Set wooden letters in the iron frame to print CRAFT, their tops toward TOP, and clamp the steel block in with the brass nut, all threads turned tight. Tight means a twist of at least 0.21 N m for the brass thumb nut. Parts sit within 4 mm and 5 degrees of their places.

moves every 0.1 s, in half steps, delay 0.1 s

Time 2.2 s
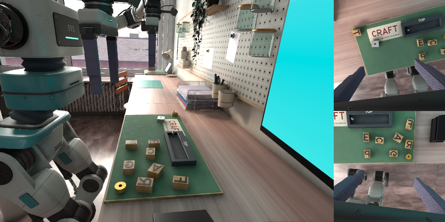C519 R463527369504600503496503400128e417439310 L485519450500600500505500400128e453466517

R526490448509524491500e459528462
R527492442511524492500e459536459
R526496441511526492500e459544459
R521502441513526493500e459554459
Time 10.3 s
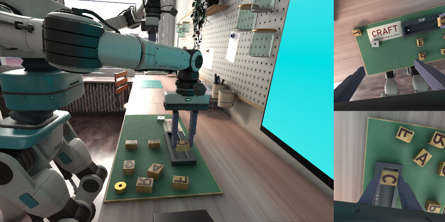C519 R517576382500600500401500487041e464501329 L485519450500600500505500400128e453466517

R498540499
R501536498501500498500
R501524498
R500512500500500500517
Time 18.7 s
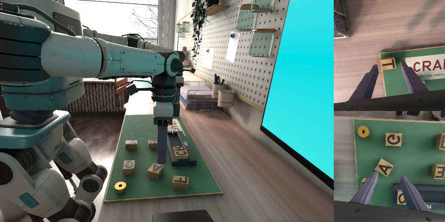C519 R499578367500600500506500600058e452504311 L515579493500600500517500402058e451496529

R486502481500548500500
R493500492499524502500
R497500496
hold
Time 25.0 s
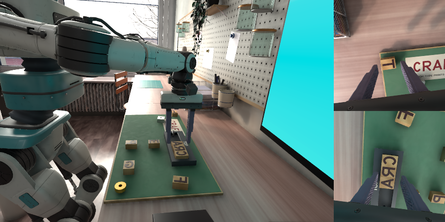C519 R514578389501600500400501491058e466503334 L515579493500600500517500402058e451496529

R501506391499518502500e465490431
R501506391499516502500
R502504396500516500500
R501504407500514500500
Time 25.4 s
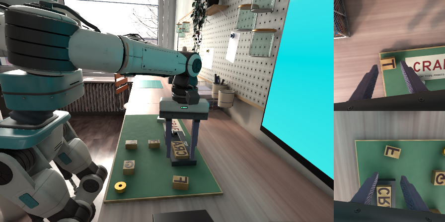C519 R514578365500600500400500503058e458501319 L515579493500600500517500402058e451496529

R499504431499510502500
R499502456499506502500
R500502479
R501500494498502499500
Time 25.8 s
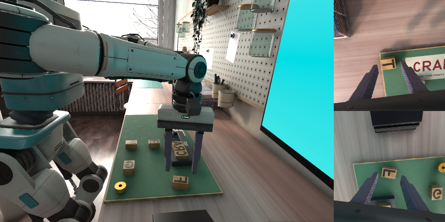C519 R514579352500600500401500510058e452501311 L515579493500600500517500402058e451496529

hold
hold
R499516502
R501532503
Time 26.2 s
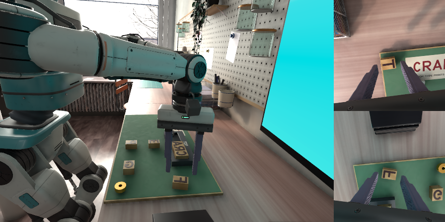C519 R514579352500600500401500511058e452501311 L515579493500600500517500402058e451496529

R502540501500502500500
R502538501
R502526501
R502514501500500500476
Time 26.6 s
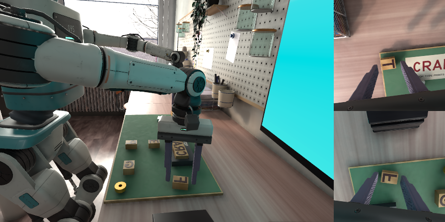C519 R514587352500600500401500512058e453504312 L515579492500600500517500402058e451496529

hold
hold
hold
hold
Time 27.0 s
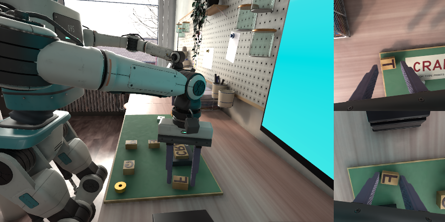C519 R514588352500600500401500512042e453505313 L515579493500600500517500402058e451496529

hold
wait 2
R500480500500500500504
R500458504
R499440527500496500500
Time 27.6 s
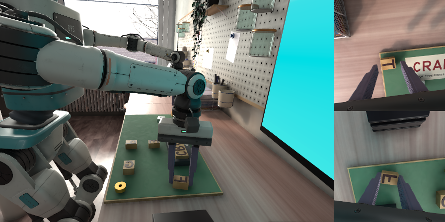C519 R514587352500600500401500512041e453504312 L515579492500600500517500402058e451496529

R497436555500492500500
R496458591500488500500
R495488616500484500500
R496506628500482500500
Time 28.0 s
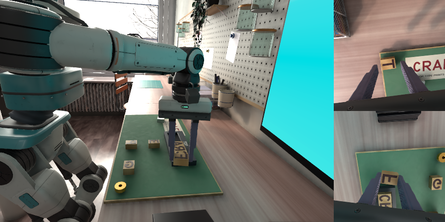C519 R514575364500600500400500506041e456501316 L515579492500600500517500402058e451496529

R497506626500482500500
R496506623502484501500
R495504616503484499500e532500584
R496504589501488498500
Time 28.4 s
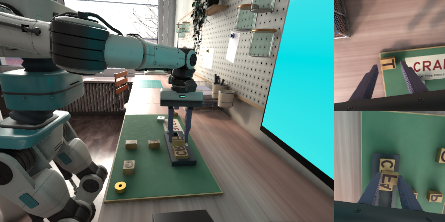C519 R514576392500600500400500493041e466502334 L515579493500600500517500402058e451496529

R499502556501492498500
R500502525
R501500507
hold
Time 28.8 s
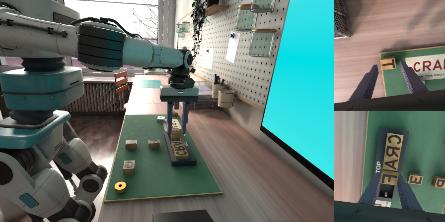C519 R513577406500600500401500486041e469502345 L515579493500600500517500402058e451496529

hold
R499516502
R499534502
R500540500
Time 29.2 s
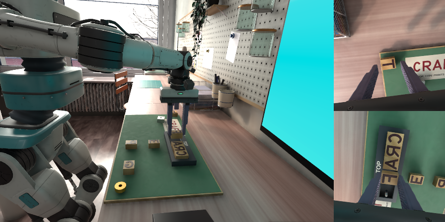C519 R513579406500600500401500486041e469503345 L515579492500600500517500402058e451496529

R501536498
R501524498
R499514497500500500517
hold
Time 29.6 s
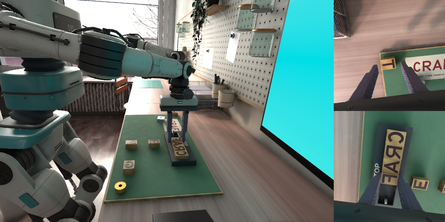C519 R513586406500600500401500486041e469506346 L515579493500600500517500402058e451496529

hold
hold
hold
hold
R500480500500500500486
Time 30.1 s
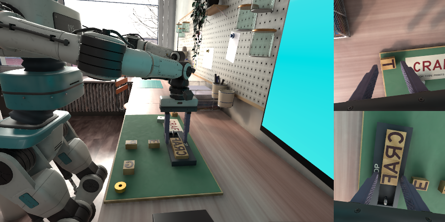C519 R513586406500600500401500486058e469507346 L515579493500600500517500402058e451496529

R497462494
R479458463
R456466430500498500500
R442482406500496500500
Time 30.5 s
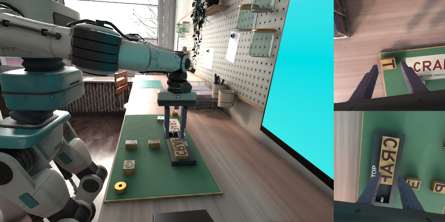C519 R510579400501600500401501486044e468504341 L515579493500600500517500402058e451496529

R433496397499494502500
R431504393499494502500
R432506392499494502500
R432506392
